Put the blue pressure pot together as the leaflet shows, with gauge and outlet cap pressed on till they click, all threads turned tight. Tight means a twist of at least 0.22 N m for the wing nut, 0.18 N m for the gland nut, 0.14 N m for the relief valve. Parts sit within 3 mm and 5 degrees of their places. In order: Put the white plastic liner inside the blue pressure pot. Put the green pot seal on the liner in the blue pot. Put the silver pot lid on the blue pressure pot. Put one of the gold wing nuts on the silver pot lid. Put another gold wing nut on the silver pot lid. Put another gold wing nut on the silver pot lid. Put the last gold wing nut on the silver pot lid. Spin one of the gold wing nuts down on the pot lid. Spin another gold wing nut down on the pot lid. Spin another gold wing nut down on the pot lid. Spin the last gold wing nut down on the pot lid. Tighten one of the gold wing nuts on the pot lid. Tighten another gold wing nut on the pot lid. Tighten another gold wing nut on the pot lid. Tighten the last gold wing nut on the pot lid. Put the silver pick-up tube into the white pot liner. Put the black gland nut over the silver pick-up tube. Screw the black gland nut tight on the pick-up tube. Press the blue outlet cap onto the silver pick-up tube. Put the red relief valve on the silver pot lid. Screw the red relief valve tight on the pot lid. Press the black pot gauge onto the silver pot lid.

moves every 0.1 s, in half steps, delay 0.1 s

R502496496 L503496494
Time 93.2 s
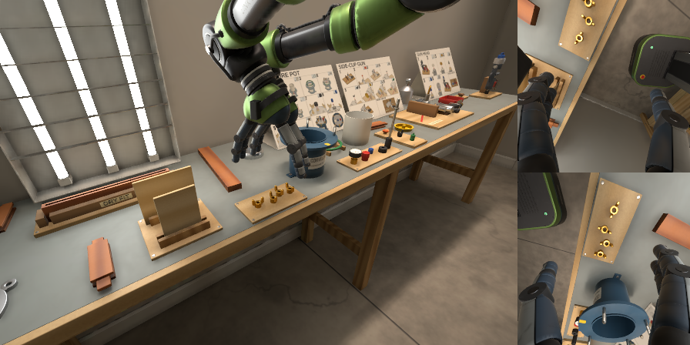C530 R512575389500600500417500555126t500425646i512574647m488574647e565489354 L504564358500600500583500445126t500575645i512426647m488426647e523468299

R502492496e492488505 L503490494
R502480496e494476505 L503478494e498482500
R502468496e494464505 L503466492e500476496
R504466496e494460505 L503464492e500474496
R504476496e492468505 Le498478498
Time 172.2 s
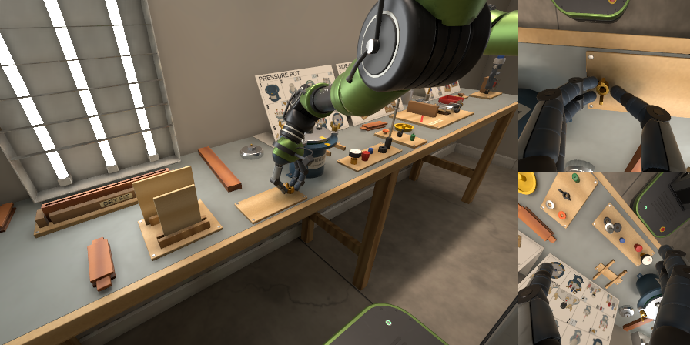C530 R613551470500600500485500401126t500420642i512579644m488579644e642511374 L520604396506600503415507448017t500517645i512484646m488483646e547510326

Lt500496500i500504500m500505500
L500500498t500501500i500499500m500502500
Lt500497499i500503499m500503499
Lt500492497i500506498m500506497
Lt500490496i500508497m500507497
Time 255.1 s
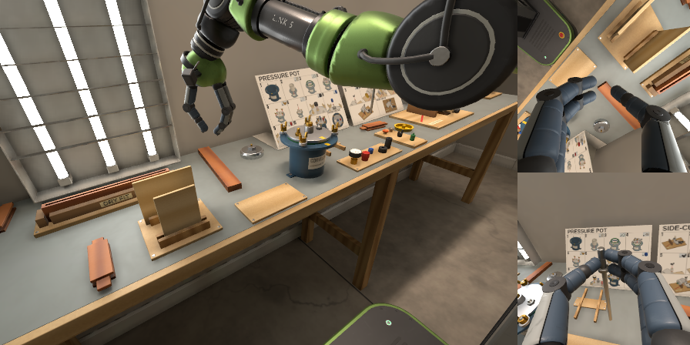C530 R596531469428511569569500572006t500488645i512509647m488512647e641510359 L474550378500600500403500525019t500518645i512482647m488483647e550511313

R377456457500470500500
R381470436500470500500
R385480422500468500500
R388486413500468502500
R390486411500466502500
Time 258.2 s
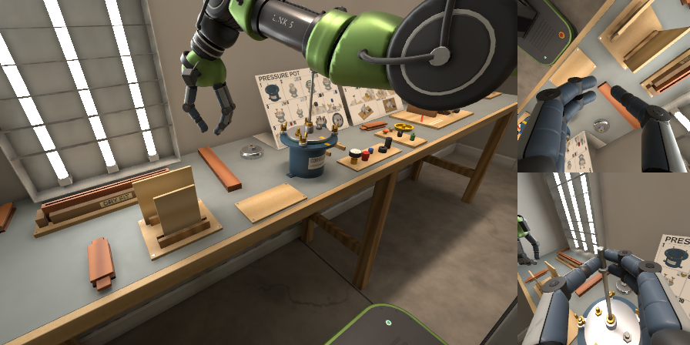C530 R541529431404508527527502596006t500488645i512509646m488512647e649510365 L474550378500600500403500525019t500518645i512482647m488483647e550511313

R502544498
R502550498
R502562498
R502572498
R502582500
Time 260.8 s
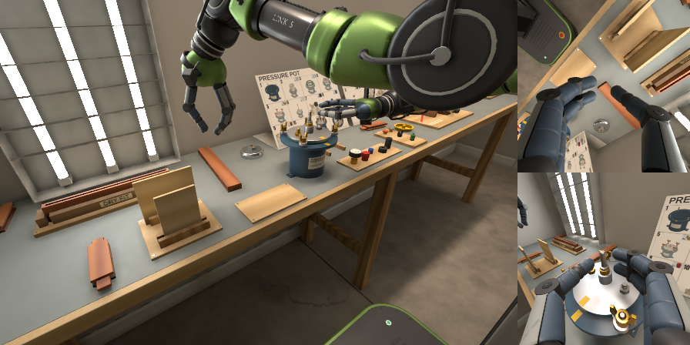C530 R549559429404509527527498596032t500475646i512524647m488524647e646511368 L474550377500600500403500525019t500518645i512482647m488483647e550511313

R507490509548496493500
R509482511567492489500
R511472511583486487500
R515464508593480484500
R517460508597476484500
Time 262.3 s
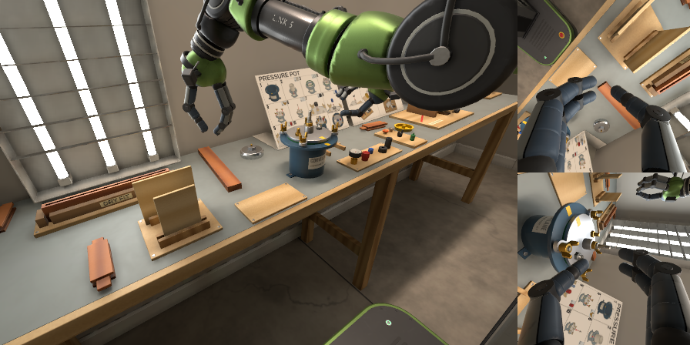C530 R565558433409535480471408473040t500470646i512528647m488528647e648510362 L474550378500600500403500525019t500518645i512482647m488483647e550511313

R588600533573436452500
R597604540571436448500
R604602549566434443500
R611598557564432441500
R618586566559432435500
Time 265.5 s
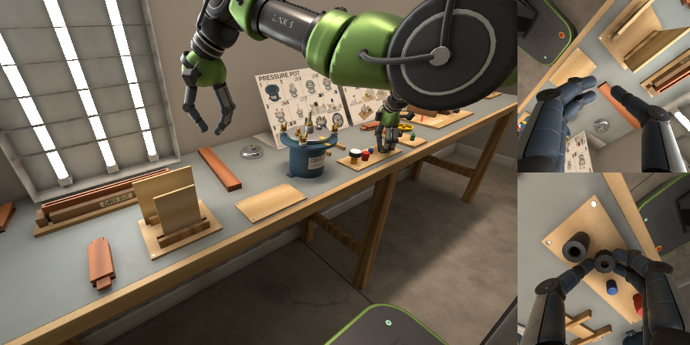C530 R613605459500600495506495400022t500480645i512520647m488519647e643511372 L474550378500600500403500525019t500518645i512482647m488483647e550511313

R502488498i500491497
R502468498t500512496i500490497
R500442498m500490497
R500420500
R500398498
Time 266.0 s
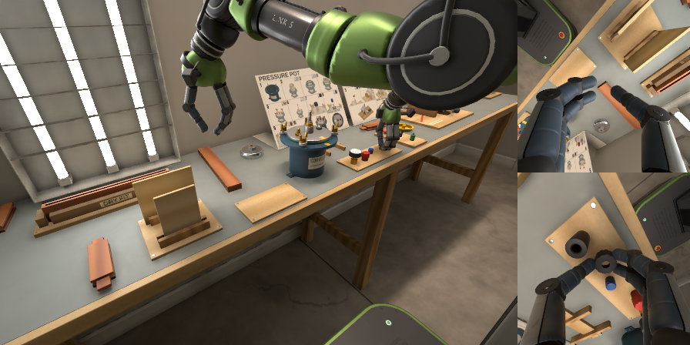C530 R613599459500600495506495400021t500481645i512520646m488519646e644511368 L474550378500600500403500525019t500518645i512482647m488483647e550511313

R500378498
R500362498
R502356498
R494356497500498500500
R481360490500496500500
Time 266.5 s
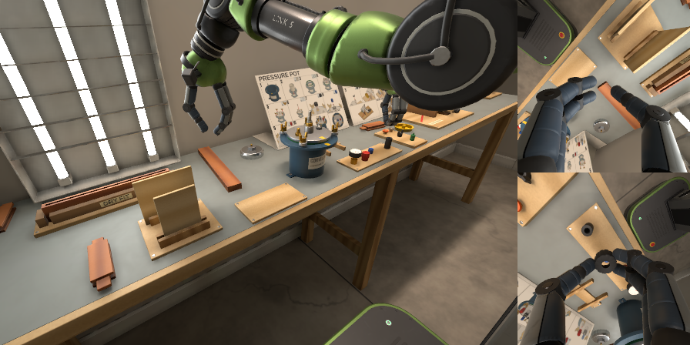C530 R613572459500600495506495400021t500481645i512520646m488519646e646510364 L474550378500600500403500525019t500518645i512482647m488483647e550511313

R452380481498488500500
R418414469498480500500
R389450458498474500500
R372478451500470500500
R364492450500468500500
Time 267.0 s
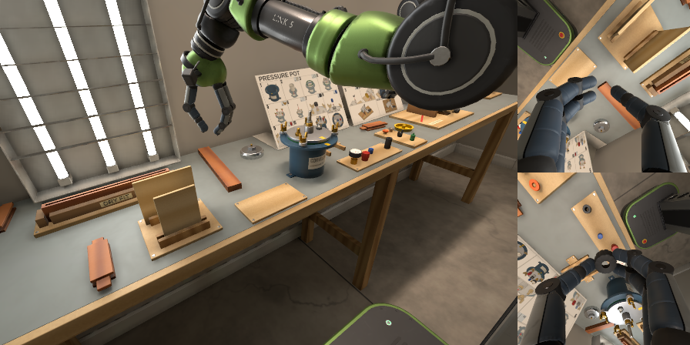C530 R599553453501600495518495402021t500481645i512520646m488519646e647511368 L474550378500600500403500525019t500518645i512482647m488483647e550511313

R362502448498468500500
R362504448498468500500
R362504448498468502500
R362504448500468502500
R362504448500468502500
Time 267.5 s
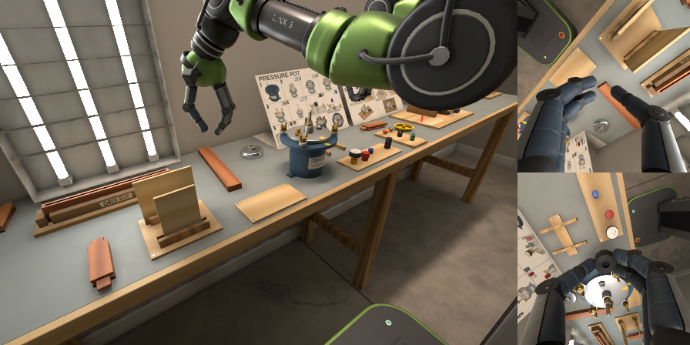C530 R570553443503600495540495408021t500481645i512520646m488519646e640511376 L474550378500600500403500525019t500518645i512482647m488483647e550511313

R366504450500468502500
R374502451498470502500
R391502457498474502500
R414502467500480502500
R441500478500486502500
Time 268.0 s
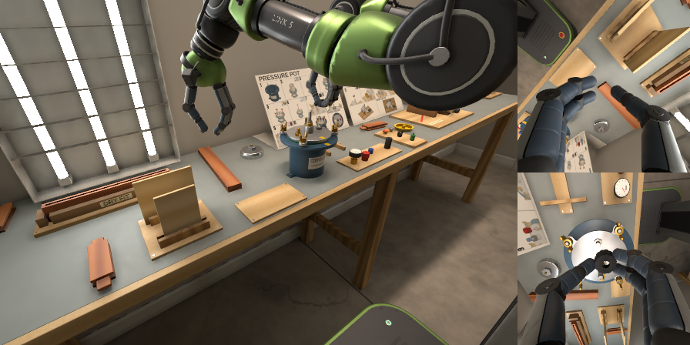C530 R543554434504600496558494419021t500481645i512520646m488519646e626509382 L473550378500600500403500525019t500518645i512482647m488483647e551511313

hold
hold
hold
hold
hold
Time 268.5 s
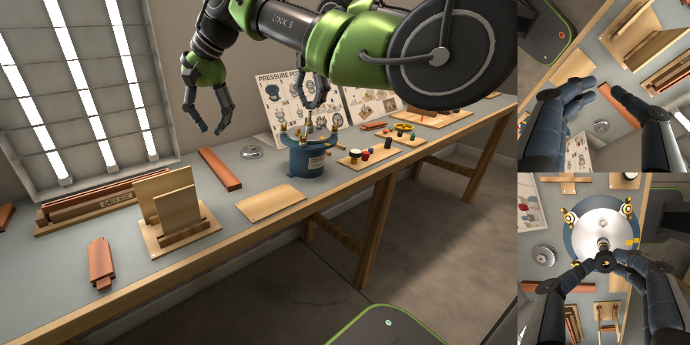C530 R538554432504600496562495422021t500481645i512520646m488519646e624509383 L474550377500600500403500525019t500518645i512482647m488483647e551511313

hold
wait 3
R502502500498500500500
R502504500496500500500
R502504502496500500500
R502504500
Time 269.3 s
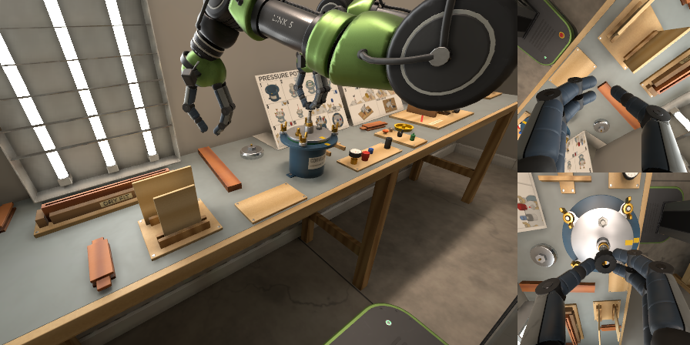C530 R538554432503600495562494422021t500481645i512520646m488519646e624509383 L473550378500600500403500525019t500518645i512482647m488483647e551511313

R504514500
R504528498
R504540498
R502544498
R502542500
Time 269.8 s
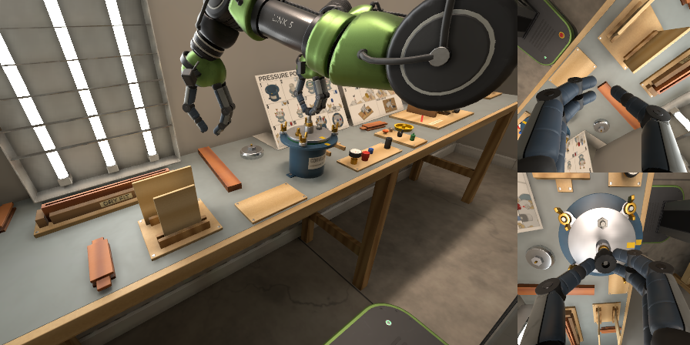C530 R538560432503600494562493422021t500481645i512520646m488519646e624509383 L473550378500600500403500525019t500518645i512482647m488483647e551511313

R502540500t500511497i500489496
R502528500
hold
hold
hold
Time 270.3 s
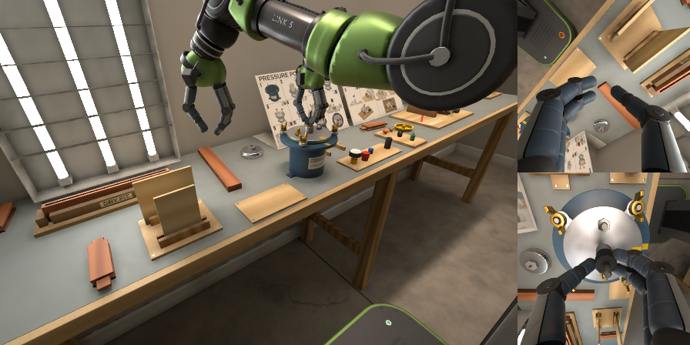C530 R538565432503600494562493422021t500481645i512520646m488519647e624509383 L474550377500600500403500525019t500518645i512482647m488483647e551511313

hold
hold
R504500500500540500500
R504500500500578500500
R506500499500608500500
R506500499500620500500
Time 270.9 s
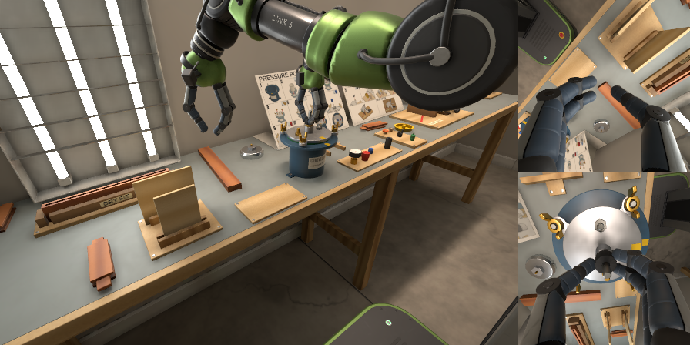C530 R538566432502600493547493412021t500481645i512520646m488519647e623509383 L474550378500600500403500525019t500518645i512482647m488483647e550511313

R506500499500624500500
R504498500502624500500
R504498498502624498500
R504498498502624498500
R504498498500624498500
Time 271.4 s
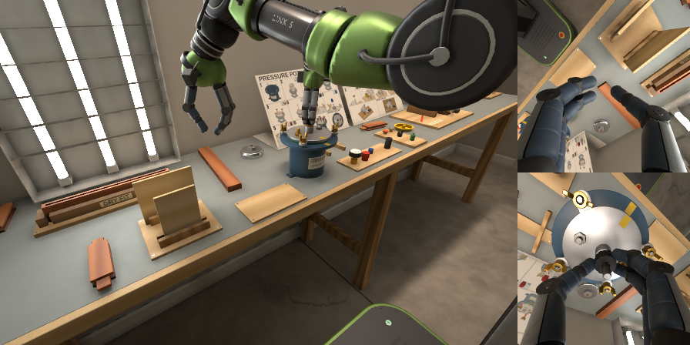C530 R539566432495600494455493411021t500481645i512519646m488519647e612505387 L474550377500600500403500525019t500518645i512482647m488483647e551511313

R504498498500616498500t500509497i500493498m500492497
R502500498498582498500t500503499i500498499m500497499
R500500500496536500500t500499500i500501500m500501500
R500502500494472501500t500498500i500502500m500503500
R500500500496420500500t500497500i500503500m500504500
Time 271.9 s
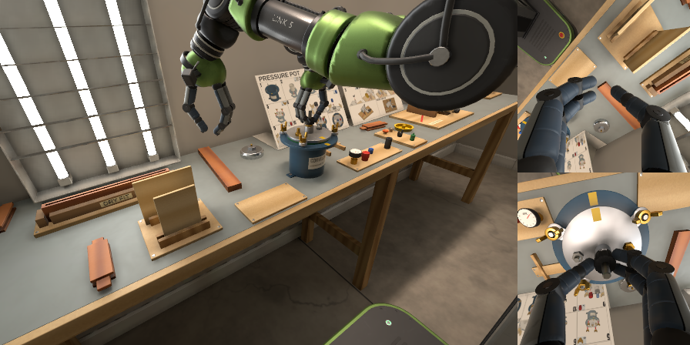C530 R539566432493600498413493452022t500480645i512520646m488519646e606502390 L473550378500600500403500525019t500518645i512482647m488483647e551511313

R500500500498386500500t500497500i500504500m500505500
R502498500500374500500i500503500
R502498502500370500500t500498500i500501500
R502498502502368502500t500498500
R500498500502368502500i500501501m500501500
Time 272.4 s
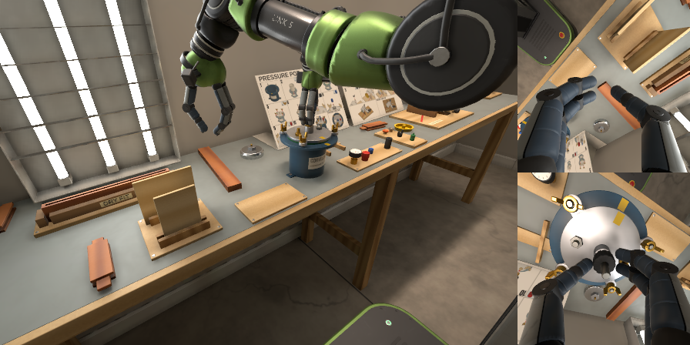C530 R538566432499600490476490403031t500475646i512524646m488524647e615506386 L473550377500600500403500525019t500518645i512482647m488483647e551511313

R500498500502368502500t500505500i500498501m500496500
R500498500500368502500i500497501m500495500
R500498500500376502500i500495500
R500498500502410502500t500505500i500495500m500495500
R500498500502456504500t500500499i500495500m500495500
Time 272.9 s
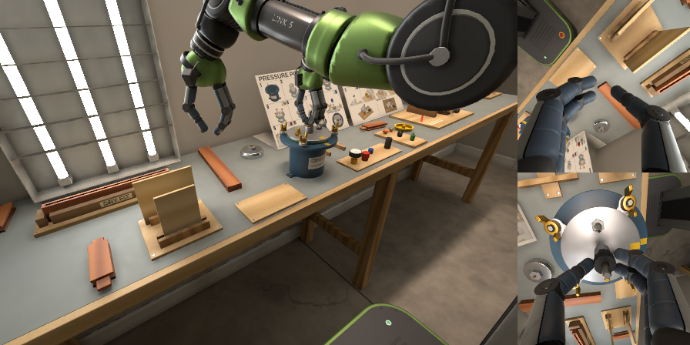C530 R538566432506599492558490419025t500478646i512521647m488520647e622508384 L473550378500600500403500525019t500518645i512482647m488483647e551511313

R504500500500522502500t500503499i500497499m500497499
R504500502500578500500t500507497i500493497m500494497
R504500502500614500500t500513495i500491496m500491496
R504500502502630500500t500514495m500491497
R504498502502634500500
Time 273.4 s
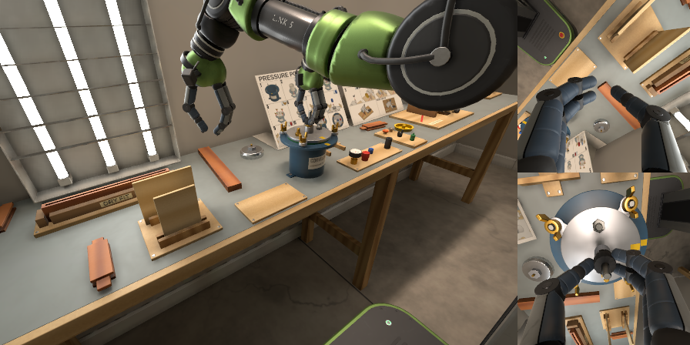C530 R538566432504600491536490407021t500480645i512519646m488518646e620508384 L473550378500600500403500525019t500518645i512482647m488483647e551511313

R504496500502634500500t500512496
R504496500502634500500m500491497
R504498498502636500500
R504498498502636498500
R504496498500628498500t500509497i500494498m500493498
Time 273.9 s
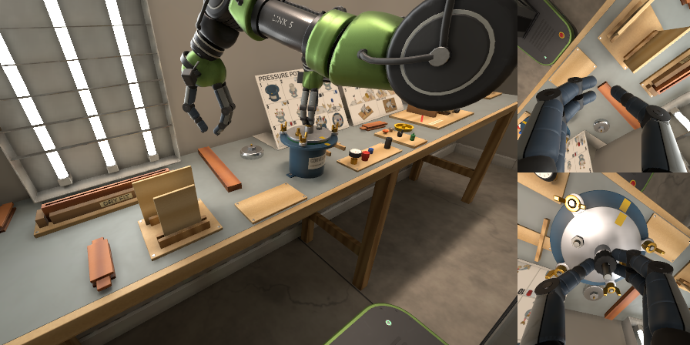C530 R538566432494600493443491418021t500481645i512519646m488519646e610504388 L474550378500600500403500525019t500518645i512482647m488483647e551511313

R502496498500588498500t500503499i500498499m500498499
R502496500500538498500t500499500i500501500m500501500
R500498500500472500500t500498500i500502500m500502500
R500498500498420500500t500497500i500503500m500503500
R500498500498388500500t500497500i500503500m500504500
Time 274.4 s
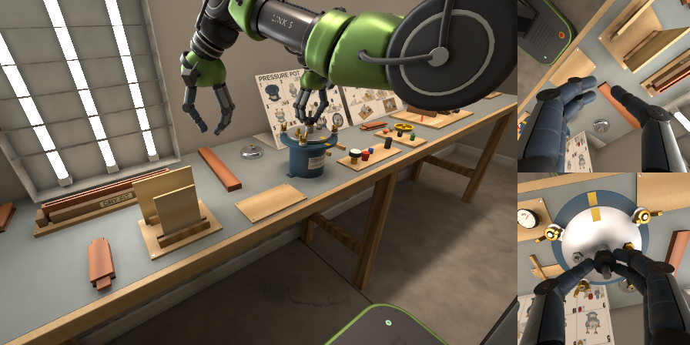C530 R538566432493600495418492443025t500478645i512521646m488520646e608503389 L473550378500600500403500525019t500518645i512482647m488483647e551511313

R502500500500374500500m500503500
R500498502500370500500
R500500500502368500500t500499500i500501500m500501500
R500498500502368502500t500498500i500501500m500501500
R502500500500368502500t500503500i500497500m500497500
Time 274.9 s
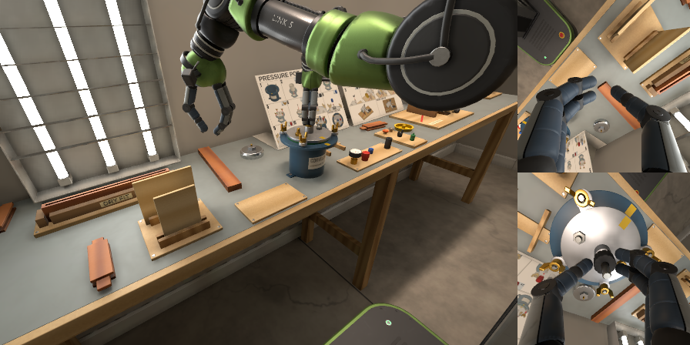C530 R538566432501600490495490401031t500476645i512524646m488524646e617507385 L473550377500600500403500525019t500518645i512482647m488483647e551511313

R500498500500370502500i500496500m500496500
R500498500500376502500
R500498500502410504500t500504500i500496500m500496500
R500498502502456504500i500496500m500496500
R502498502500522502500t500504500i500501500m500501500
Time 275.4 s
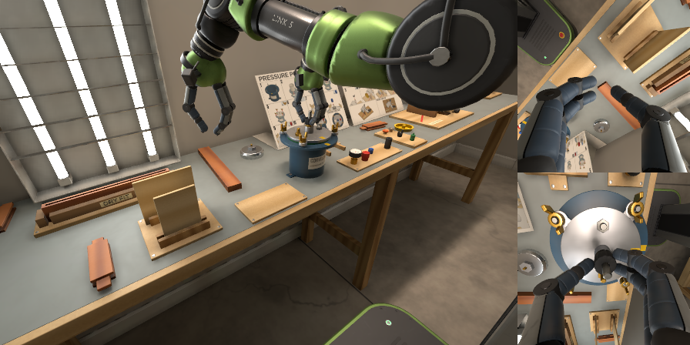C530 R538566432507600493568490427024t500479645i512521646m488520646e623509384 L474550378500600500403500525019t500518645i512482647m488483647e551511313

R504500502500578500500t500501499i500498499m500498499
R504500502500614500500t500506498i500494498m500494498
R504500500502628500500t500510496i500490497m500489497
R504498500502632500500t500512496
R504496500502634500500
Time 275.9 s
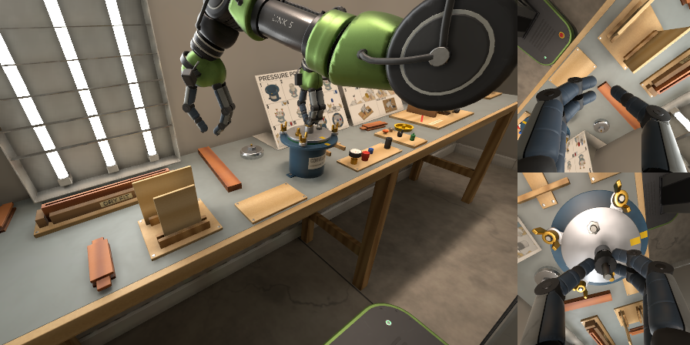C530 R538566432502600490517490402021t500481645i512519646m488519646e618507385 L473550378500600500403500525019t500518645i512482647m488483647e551511313

R504496500502634500500
R504498500502634498500
R504498498502634498500
R502496498500628498500t500509497i500494498m500493498
R502496500500592498500t500503499i500498499m500498499
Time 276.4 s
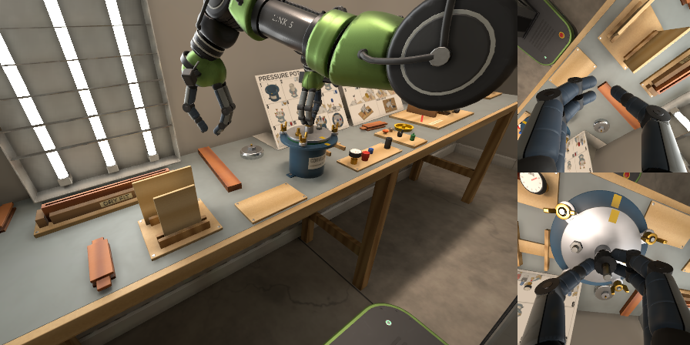C530 R539566432493600494429491430021t500481645i512519646m488519646e608503389 L474550378500600500403500525019t500518645i512482647m488483647e551511313

Rt500499500i500501500m500501500
Rt500498500i500502500m500502500
Rt500497500i500503500m500503500
Rt500497500i500503500m500504500
Rm500503500
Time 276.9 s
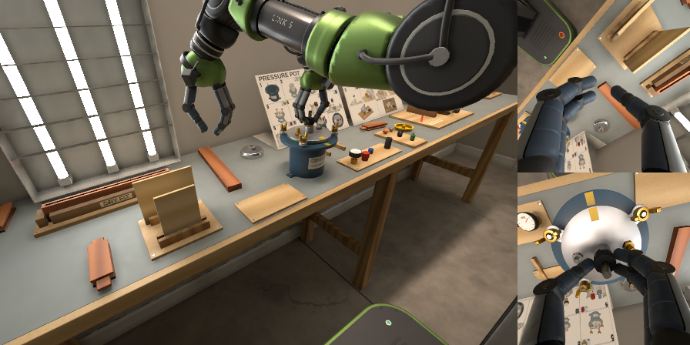C530 R538566432492600496411492455026t500478645i512522646m488521646e606502391 L473550377500600500403500525019t500518645i512482647m488483647e551511313

Rm500502500
R502498498500500500500t500498500i500501500m500502500
Ri500501500
hold
Ri500501500
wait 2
R504500498500456500500
R504500498500412500500
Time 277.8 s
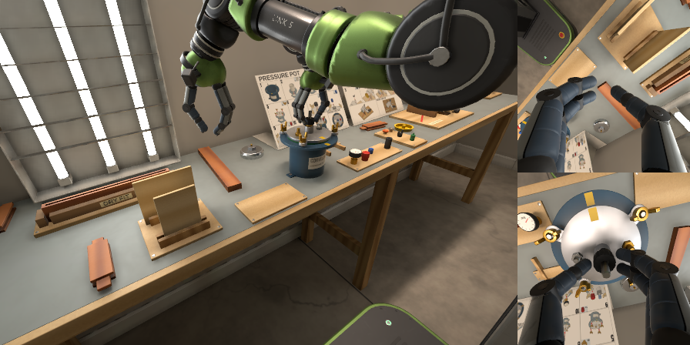C530 R538566432493600496411492455033t500475645i512525646m488525647e606502391 L473550378500600500403500525019t500518645i512482647m488483647e551511313

R504500500500380500500
R502498500500370500500
R502498502500368502500
R500498500502368502500
R500500500502370502500
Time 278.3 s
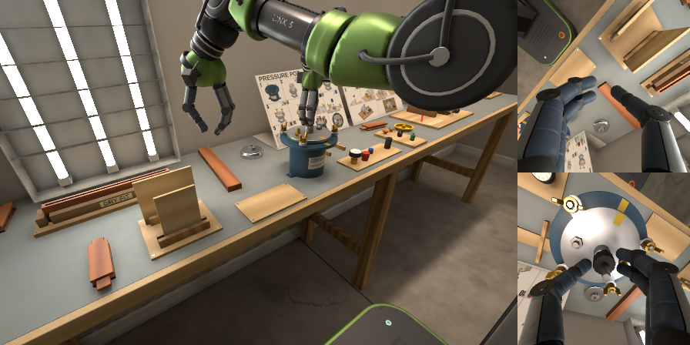C530 R538566432498600491468490406033t500475645i512525646m488525647e613506387 L473550377500600500403500525019t500518645i512482647m488483647e551511313

R500500500502370502500t500503500i500496500m500496500
R500498500500370502500m500495500
R500498500500376502500t500504500i500496500
R500498502502408504500t500504500i500496500m500495500
R502498502502454504500i500496500m500495500
